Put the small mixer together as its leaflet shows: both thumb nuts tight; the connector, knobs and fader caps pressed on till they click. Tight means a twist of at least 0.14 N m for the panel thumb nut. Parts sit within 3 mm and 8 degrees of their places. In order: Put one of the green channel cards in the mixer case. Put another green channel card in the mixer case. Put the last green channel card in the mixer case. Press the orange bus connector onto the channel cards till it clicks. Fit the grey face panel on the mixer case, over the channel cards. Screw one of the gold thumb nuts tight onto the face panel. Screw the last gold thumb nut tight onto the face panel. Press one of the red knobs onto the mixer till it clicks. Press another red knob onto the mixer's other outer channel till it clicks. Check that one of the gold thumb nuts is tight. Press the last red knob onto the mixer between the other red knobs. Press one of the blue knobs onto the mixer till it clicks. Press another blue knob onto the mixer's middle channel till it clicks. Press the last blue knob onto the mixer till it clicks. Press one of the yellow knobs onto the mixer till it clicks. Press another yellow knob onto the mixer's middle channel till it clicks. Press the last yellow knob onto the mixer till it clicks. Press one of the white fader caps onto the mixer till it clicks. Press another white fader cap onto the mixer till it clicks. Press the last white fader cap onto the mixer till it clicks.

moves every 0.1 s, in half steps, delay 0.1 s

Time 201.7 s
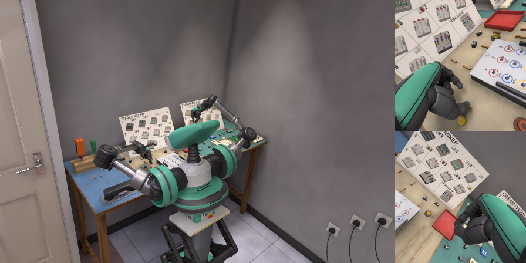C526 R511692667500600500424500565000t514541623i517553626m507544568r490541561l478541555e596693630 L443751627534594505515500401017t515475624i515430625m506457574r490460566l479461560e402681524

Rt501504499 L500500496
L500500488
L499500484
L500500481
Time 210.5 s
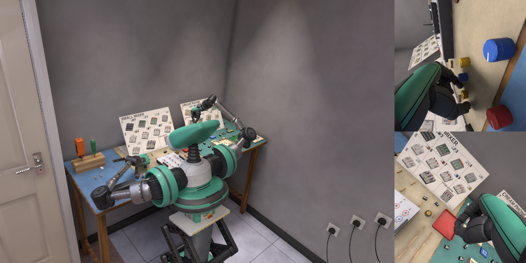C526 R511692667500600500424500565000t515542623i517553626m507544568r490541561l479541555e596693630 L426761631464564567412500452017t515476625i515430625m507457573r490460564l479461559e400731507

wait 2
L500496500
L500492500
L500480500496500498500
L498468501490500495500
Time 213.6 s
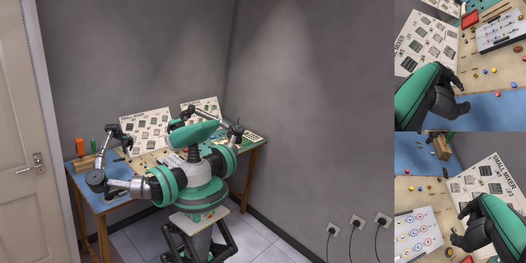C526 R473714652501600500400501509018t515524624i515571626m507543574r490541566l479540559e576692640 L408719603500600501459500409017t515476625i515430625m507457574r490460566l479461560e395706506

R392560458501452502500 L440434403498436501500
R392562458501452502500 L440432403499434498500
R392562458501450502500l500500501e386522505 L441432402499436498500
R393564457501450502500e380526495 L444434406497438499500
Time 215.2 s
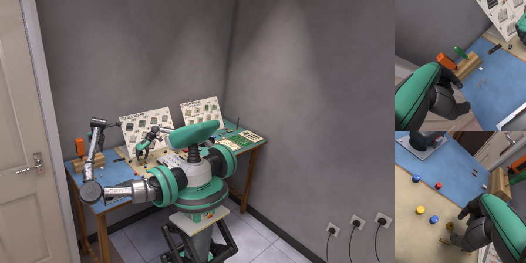C526 R426753632500600500422500437018t515524624i515571626m507543574r490540566l479539560e526708639 L383692563500600500549500413017t515476625i515430625m507457574r490460566l479461560e400697476

hold
R501498502
hold
hold
hold
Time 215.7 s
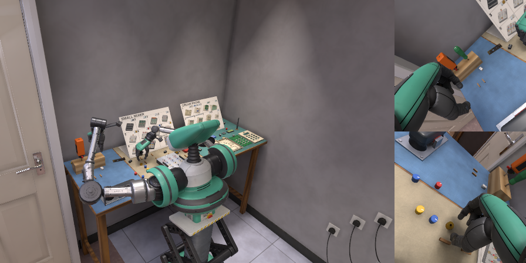C526 R426753633500600500422500437018t515524624i515571626m507543574r490540566l479539560e526708639 L383692563500600500549500413017t515476625i515430625m507457574r490460566l479461560e400697476

R501502497
R498508494
R497518492
R497528492
R500534496
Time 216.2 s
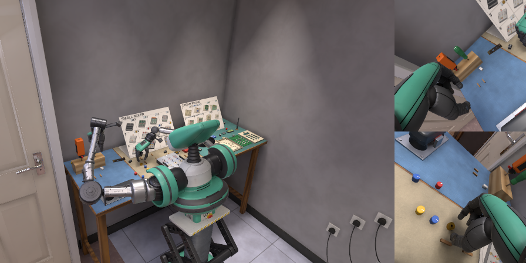C526 R426755632500600500422500437018t515524624i515571626m507543574r490540566l479539560e526709639 L383692563500600500549500413017t515476625i515430625m507457574r490460566l479461560e400697476

R501534497
R500526500
R500516500
hold
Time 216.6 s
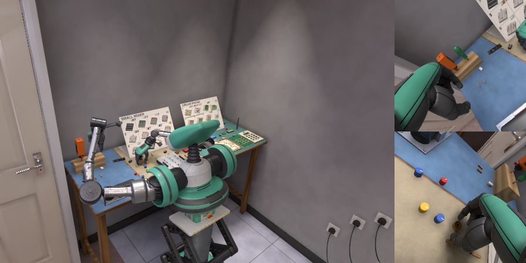C526 R425761631500600500422500437017t515525624i515571626m507543574r490540566l479539560e525712639 L383692563500600500549500413017t515476625i515430625m507457574r490460566l479461560e400697476

Rt500500501
Rt500502500i500498500l500500499
Rt501506499i501493499m500500497r500501498l500500497
Rt500499500i500499500m499500500r500501500l500499500
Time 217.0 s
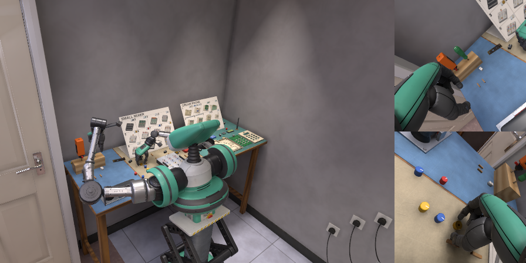C526 R426761631500600500422500437016t515526624i515570626m507543574r490540566l479539559e525712639 L384692563500600500549500413017t515476625i515430625m507457574r490460566l479461560e400697476

Rt500504500i499497500r500500501l500500501
R500500500i499497500m500500502
R500498500
Rt500505500i500495500
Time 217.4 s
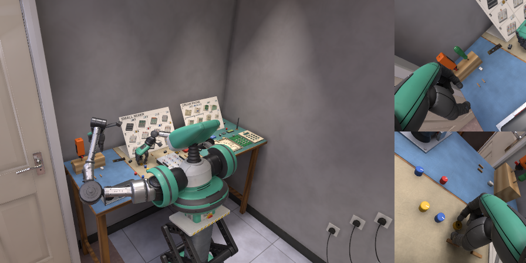C526 R426761632500600500422501437012t515528624i515566625m506543574r490540566l479539560e525712639 L384692563500600500549500413017t515476625i515430625m507457574r490460566l479461560e400697476

Rt500504500i500495500
Rt500504500i501495500
Rt500504500i501494500
R502500499t500502499i500497499
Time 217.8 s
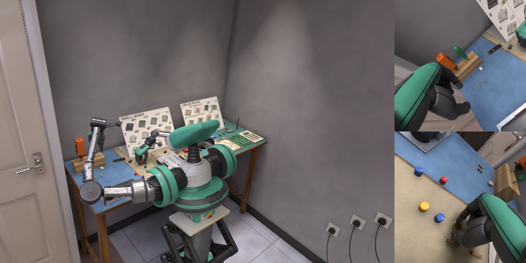C526 R425761631500600500422500437006t515531625i515562626m506543574r490540566l479539560e525712639 L383692563500600500549500413017t515476625i515430625m507457574r490460566l479461560e399697476

Rt501506498i501493497m500500497r500500497l500500498
Rt501507498l501500497
Rt501508498i501493498m500500497r500500497
R500496500m500500497r500500497l501501497
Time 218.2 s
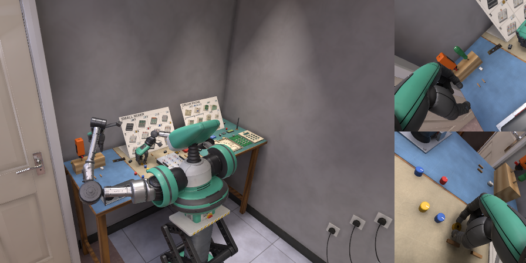C526 R426761631500600500422500437005t515531624i516560625m507543572r490540564l479539557e526712639 L383692563500600500549500413017t515476625i515430625m507457574r490460566l479461560e400697476

R500486500m500500497r500500497
R503472501498498501500m500500497r500500497l500500498
R517452508500488500500m500500497r500500497l500500498e510476505
R538438518500472500500
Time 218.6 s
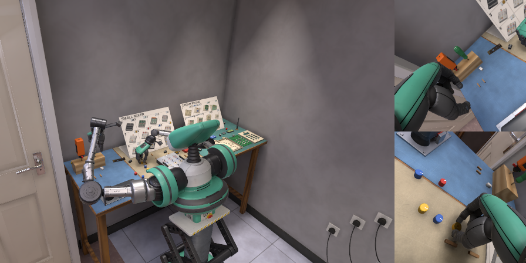C526 R426758632500600500423500437005t515532624i516560625m507544568r490540560l479540555e526711639 L383692563500600500549500413017t515476625i515430625m507457574r490460566l479461560e400697476

R575448535502446499500m500500497r500501498l500501498
R605470549502424499500
R623486558502410499500e522496507
R625490560500408500500m500501499r499502499e518490505
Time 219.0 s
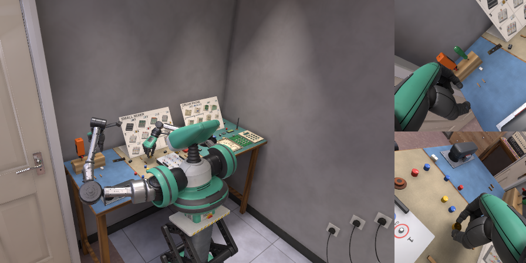C526 R442749639500600501454500411005t515532624i516560625m507544565r491541558l479541552e530708641 L383692563500600500549500413017t515476625i515430625m507457574r490460566l479461560e399697476

R612492551501416497500
R594494542501430497500
R566498529501450497500
R542498521501468497500
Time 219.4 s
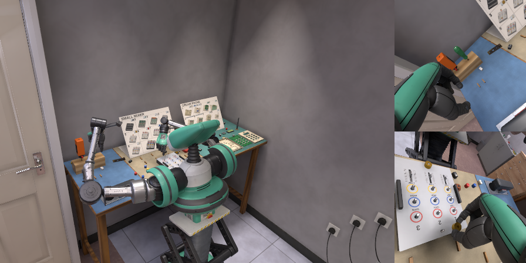C526 R463747649499600500506500400006t515532624i516560625m507545564r490542557l478541552e533707642 L383692563500600500549500413017t515476625i515430625m507457574r490460566l479461560e399697476

R521500510501484497500
hold
hold
hold
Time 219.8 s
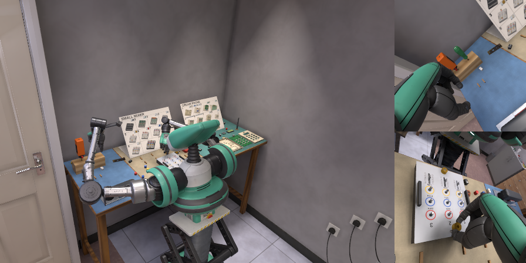C526 R467747651500600500516500401006t515532624i516560625m507545564r490542557l478541552e534707642 L383692563500600500549500413017t515476625i515430625m507457574r490460566l479461560e399697476

R498500504
R497500509
R498502508
R499504503
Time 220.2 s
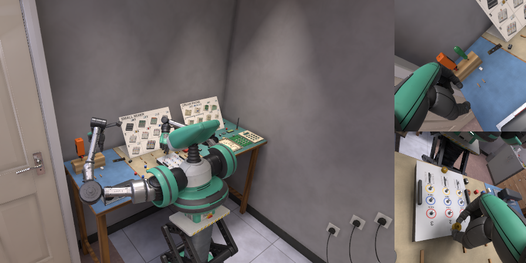C526 R466747652500600500516500401006t515532624i516560625m507545564r490542557l478541552e533706642 L383692563500600500549500413017t515476625i515430625m507457574r490460566l479461560e399697476

R500508500
R500510500
R500510500
R499508498
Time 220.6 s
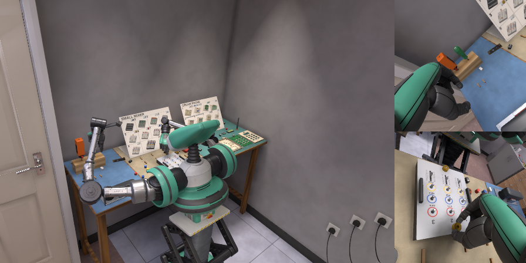C526 R466749652500600500516500401006t515532624i516560625m507545564r490542557l478541552e533707642 L383692563500600500549500413017t515476625i515430625m507457574r490460566l479461560e399697476

R498506497t502508498
R498504497
R501504497
R502504499
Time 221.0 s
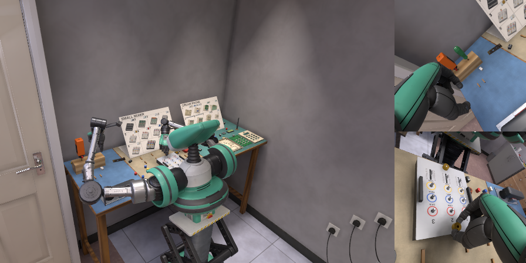C526 R466750652500600500516500401005t515532624i516560625m507545564r490542557l478541552e532708642 L383692563500600500549500413017t515476625i515430625m507457574r490460566l479461560e399697476

R500504500
R500506500
R500506500
R500504500
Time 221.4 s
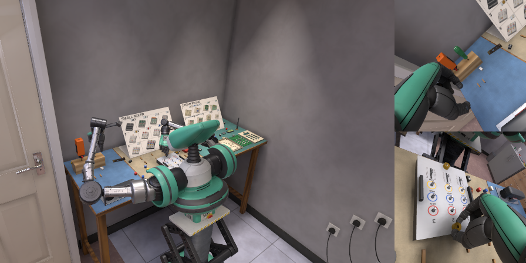C526 R466752652500600500516500401006t515532624i516560625m507545564r490542557l478541552e532708642 L383692563500600500549500413017t515476625i515430625m507457574r490460566l479461560e399697476

R502502499
hold
hold
hold
R500500500500514500500t501509498i501492498l500501500
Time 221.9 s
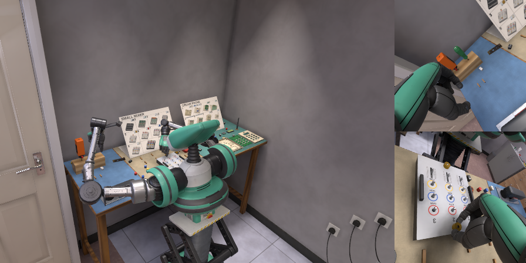C526 R466752652500600500516500401005t515532624i516560625m507545564r490542557l478541552e533709642 L383692563500600500549500413017t515476625i515430625m507457574r490460566l479461560e399697476

R500500500500532500500m500500499l500501499e529498508
R501498502500562500500r500501499
R502498503500590500500
R500498504498608501500e610506512
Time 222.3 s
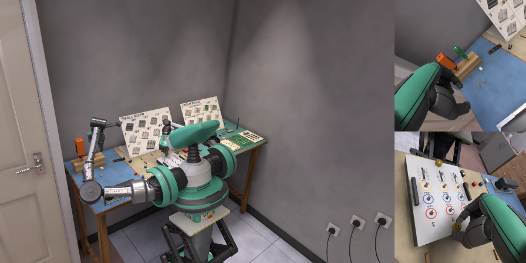C526 R466752652500600500494500400005t515532624i516560626m507545563r490543557l478542551e538709643 L383692563500600500549500413017t515476625i515430625m507457574r490460566l479461560e399697476

R500496504498616501500
R500496504499618503500
R500494504499618503500e605486489
R502494503498614504500
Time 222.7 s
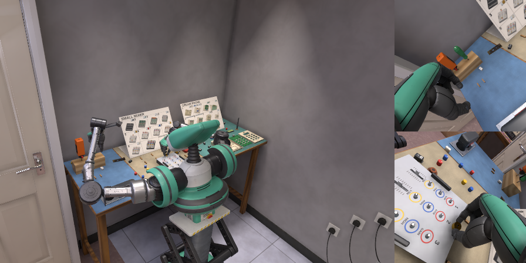C526 R465752652502600501426502433005t515533624i515561626m507545563r490543556l478542551e559709645 L383692563500600500549500413017t515476625i515430625m507457574r490460566l479461560e399697476

R502494503499608506500
R501494502500602504500
R500494500499598503500
R500494500498600501500
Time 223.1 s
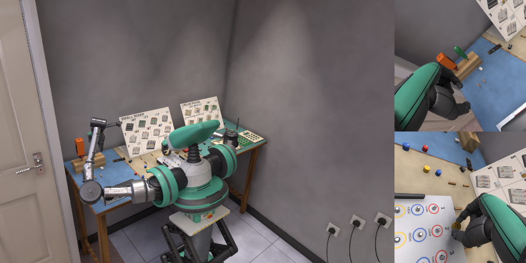C526 R466753652501600500400501502005t516533624i515561626m507545563r490543556l478542551e573706642 L383692563500600500549500413017t515476625i515430625m507457574r490460566l479461560e400697476

R500496500498608501500
R500496500498616501500
R499496498498618501500
R499498498497620499500
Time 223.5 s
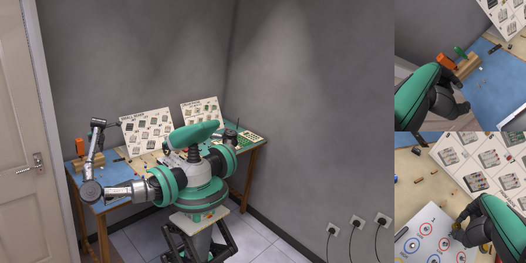C526 R466753653501600499428501569005t516533624i515561626m507545563r490543556l478542551e569705643 L383692563500600500549500413017t515476625i515430625m507457574r490460566l479461560e400697476

R499498498497620499500e391492509
R499500498499620498500e384486501
R499500498498620497500e386468493
R498502497495620496500e391448482
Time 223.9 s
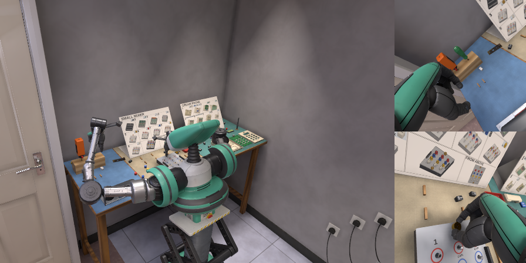C526 R466752653499600500503500600005t515533624i515561626m507545563r490543556l478542551e550704645 L383692563500600500549500413017t515476625i515430625m507457574r490460566l479461560e399697476

R500502496495618496500e399432473
R500502496495616496500e409436466
R500504496496614498500e417448463
R498502494496600498500e434456464
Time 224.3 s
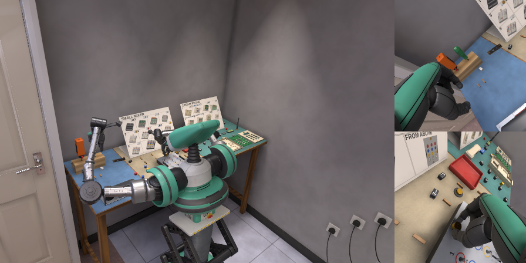C526 R466752653500600501575500566005t515533624i515561626m507545563r490543556l478542551e531693640 L384692563500600500549500413017t515476625i515430625m507457574r490460566l479461560e399697476

R497502495497572499500e451470472
R498502497497544499500
R498502497498520501500
Re496498498
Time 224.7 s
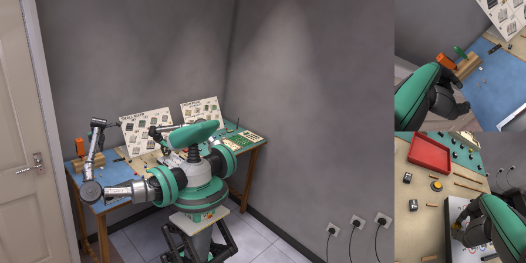C526 R466752653501600501598499519004t516533624i515561626m507545563r490543556l478542551e521687635 L383692563500600500549500413017t515476625i515430625m507457574r490460566l479461560e399697476

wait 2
Rt500506498i501491497
Rt500502499i501496499
Rt500499500i500501500
Rt500499500
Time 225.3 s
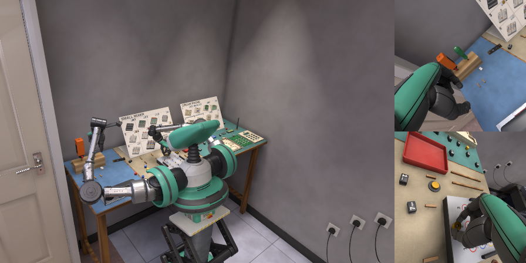C526 R466752653501600502599499516005t515533624i516562626m507545563r490543556l478542551e520686634 L384692563500600500549500413017t515476625i515430625m507457574r490460566l479461560e399697476

Rt500498500i499501500
R501502497497500499500t500497500i500501500
Rt500495500i500504499m500500501
Ri500504499m500499505r500500503l500500503
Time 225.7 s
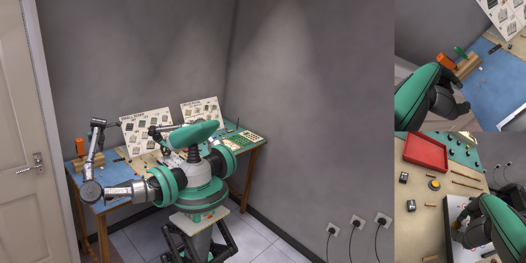C526 R466752652501600500599499516009t515530624i515564626m507545563r490543556l478542551e520686634 L383692563500600500549500413017t515476625i515430625m507457574r490460566l479461560e399697476

Rm500499504r500498506l501498505
Ri500501500m500498505r500496505l500499503
R500498500i500499500m499500506r500498505l501498504
R500498500501488502500r500499503e503486498
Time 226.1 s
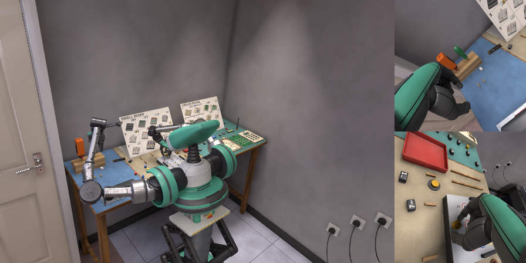C526 R465752652501600500599499516013t515527624i515568625m507543569r490540562l478540555e520687634 L383692563500600500549500413017t515476625i515430625m507457574r490460566l479461560e399697476

R499498498501472502500m500501504l501499503e504474495
R500498500501442502500i500499500r500500502l500500502e519462500
R500498500500412500500
R502498499502392499500
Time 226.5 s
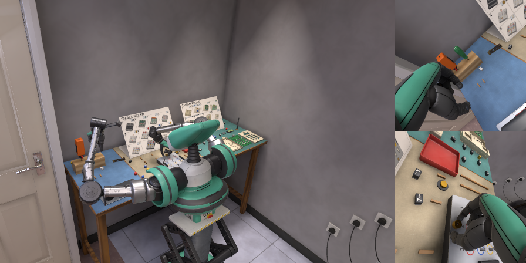C526 R465752653500600500590500543013t515527624i515567625m507543574r490540565l479539559e522682634 L383692563500600500549500413017t515476625i515430625m507457574r490460566l479461560e399697476

R502496499503384501500
R500496500502380503500
R500496500501380502500e597486518
R500496500503380501500
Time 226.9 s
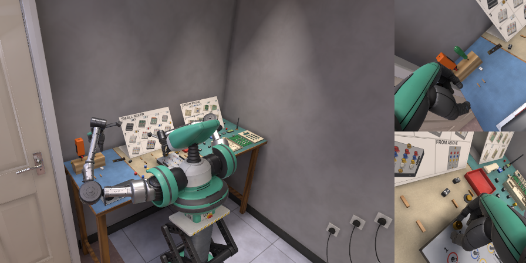C526 R465752653500600500531500595013t515527624i515567625m507543574r490540566l479539559e536677637 L383692563500600500549500413017t515476625i515430625m507457574r490460566l479461560e399697476

R500496500504380502500e610506512
R501496502504380502500
R503496501502382503500e606526503
R504498502501392502500
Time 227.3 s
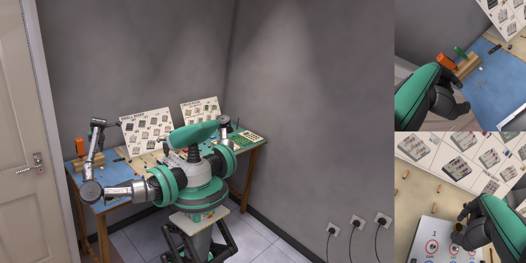C526 R465752653501600501450500587013t515527624i515567625m507543574r490540566l479539559e557678640 L383692563500600500549500413017t515476625i515430625m507457574r490460566l479461560e400697476

R500496504501402502500
R499498506501410502500
R500498507502416503500
R500498507502420503500e515554509 Le502500499
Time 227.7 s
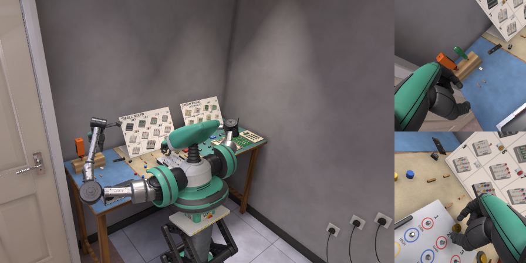C526 R465752653502600501406501535013t515527624i515567625m507543574r490540566l479539559e570684640 L383692563500600500549500413017t515476625i515430625m507457574r490460566l479461560e399697476

R502498506501420502500
R504502507499414498500
R500502504499408498500
R498504501499398498500
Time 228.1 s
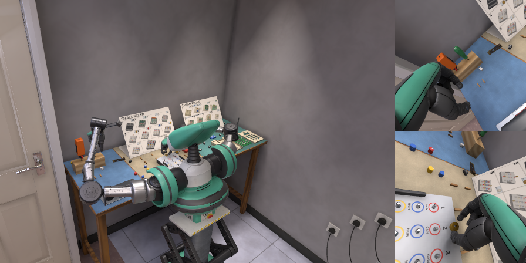C526 R466752653501600501403501477013t515527624i515567625m507543574r490540566l479539559e570693642 L384692563500600500549500413017t515476625i515430625m507457574r490460566l479461560e399697476

R500504500502388499500
R500502500502382499500e394516509
R499502498502380499500
R498502497502382499500
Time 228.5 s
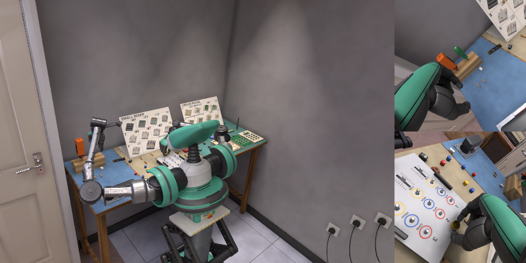C526 R465752653500600501447501415013t515527624i515567625m507543574r490540566l479539559e555699645 L384692563500600500549500413017t515476625i515430625m507457574r490460566l479461560e399697476

R501504497501386497500e383506481
R502502499501408497500
R502498499501436497500
R502500499502466496500
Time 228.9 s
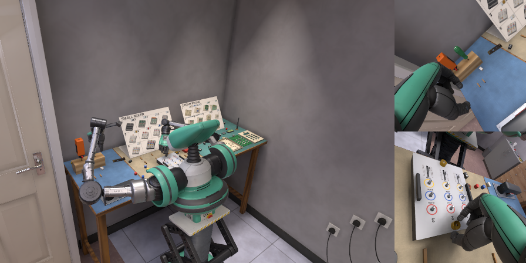C526 R465752653499600499514500401013t515527624i515567625m507543574r490540566l479539559e534700642 L383692563500600500549500413017t515476625i515430625m507457574r490460566l479461560e400697476

hold
R500500500502498499500
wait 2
Rt500503500i500496500
Rt500504500
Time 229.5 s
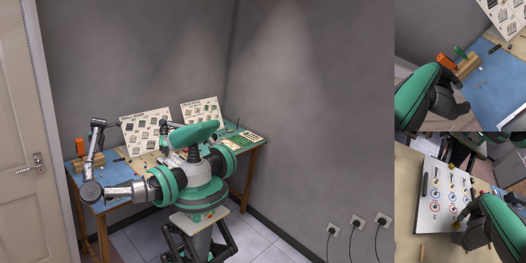C526 R465752653500600500524500403013t515527624i515567625m507543574r490540566l479539559e529700641 L383692563500600500549500413017t515476625i515430625m507457574r490460566l479461560e400697476

Ri500495500
Rt499503500i500495500
Rt500503500i500499500
Rt500503500
